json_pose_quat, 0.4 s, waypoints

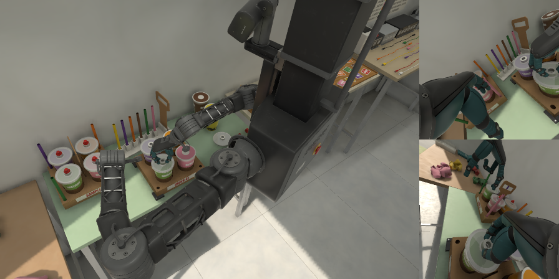R 410 177 156, 0 3 -100, 77 64 2, 19, tips 15 29 124, 23 63 125, 6 63 124, -10 43 55. L 451 364 222, 0 0 -100, -94 34 0, 89, tips 14 5 124, 24 -98 126, 6 -99 125, -10 -40 66. Base. Camera -206 662 1151, 41 -53 -74, -75 -66 6
{"right": {"position": [0.410, 0.177, 0.156], "rotation": [0.009, -0.424, -0.906, -0.013], "gripper": 0.019, "thumb": [0.015, 0.029, 0.124], "index": [0.023, 0.063, 0.125], "middle": [0.006, 0.063, 0.124], "ring": [-0.010, 0.043, 0.055]}, "left": {"position": [0.451, 0.364, 0.222], "rotation": [0.001, -0.576, 0.818, 0.001], "gripper": 0.089, "thumb": [0.014, 0.005, 0.124], "index": [0.024, -0.098, 0.126], "middle": [0.006, -0.099, 0.125], "ring": [-0.010, -0.040, 0.066]}, "base": [0.000, 0.000, 0.000]}

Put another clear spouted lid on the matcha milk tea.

{"right": {"position": [0.410, 0.176, 0.156], "rotation": [0.006, -0.425, -0.905, -0.012], "gripper": 0.021, "thumb": [0.015, 0.027, 0.124], "index": [0.023, 0.065, 0.125], "middle": [0.006, 0.065, 0.124]}, "left": {"position": [0.451, 0.364, 0.223], "thumb": [0.015, 0.005, 0.124], "ring": [-0.010, -0.041, 0.065]}}
